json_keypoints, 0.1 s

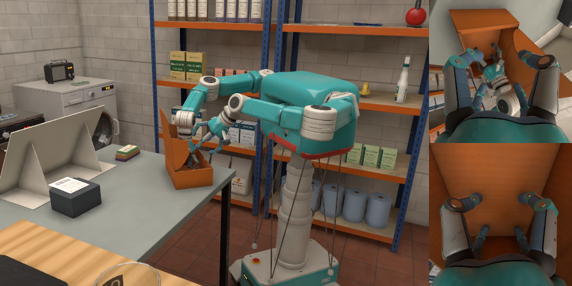R 555 -44 815, 4 0 -100, 66 -75 3, 80, tips 0 -47 123, 45 0 123, 0 47 123, -40 0 122. L 524 94 975, 47 -48 -75, 72 69 1, 79, tips 0 46 123, 45 0 123, 0 -47 123, -45 0 123. Base. Camera 976 1266 1424, -37 -87 -34, -92 39 2
{"right": {"points": [550.2, -44.1, 935.4, 521.9, -6.9, 814.1, 588.1, -81.6, 816.8], "thumb": [0.0, -46.6, 122.9], "index": [45.4, 0.0, 123.4], "middle": [0.0, 46.7, 123.2], "ring": [-40.0, 0.0, 122.2]}, "left": {"points": [468.0, 150.7, 1064.2, 559.8, 128.2, 975.1, 488.3, 59.1, 974.3], "thumb": [0.0, 46.1, 123.2], "index": [44.6, 0.0, 122.8], "middle": [0.0, -46.7, 122.9], "ring": [-45.2, 0.0, 123.1]}, "base": [0.0, 0.0, 0.000]}

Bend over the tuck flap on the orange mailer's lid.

{"right": {"points": [538.3, -45.5, 922.4, 518.9, -8.0, 799.4, 584.6, -83.5, 807.0], "thumb": [0.0, -46.9, 123.5], "index": [45.6, 0.0, 123.4], "middle": [0.0, 46.9, 123.3], "ring": [-52.4, 0.0, 124.2]}, "left": {"points": [487.4, 151.6, 1109.4, 578.9, 118.8, 1024.5, 505.5, 58.2, 1022.2], "thumb": [0.0, 46.7, 123.2], "index": [41.8, 0.0, 122.9], "middle": [0.0, -43.1, 122.9], "ring": [-42.1, 0.0, 123.2]}, "base": [-0.1, 0.0, 0.000]}
